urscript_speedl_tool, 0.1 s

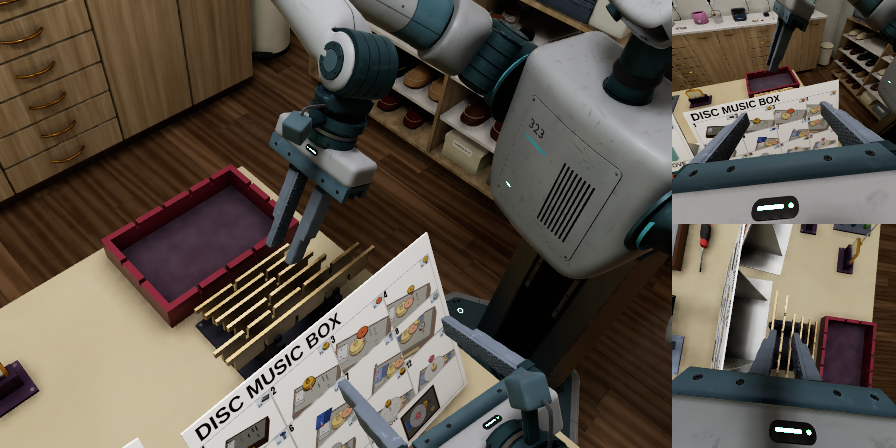R -24 619 476, -29 91 -28, -70 0 71, 27. L 114 585 298, -42 51 75, 84 -11 53, 128. Camera 906, 5 77 64, 100 -7 0

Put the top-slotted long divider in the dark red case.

speedl(in_tool([-0.054, 0.003, 0.116, 0.00, 0.00, 0.00]), a=5) # right
rq_move(225) # right
speedl(in_tool([0.000, 0.000, 0.000, 0.00, 0.00, 0.00]), a=5) # left
rq_move(0) # left
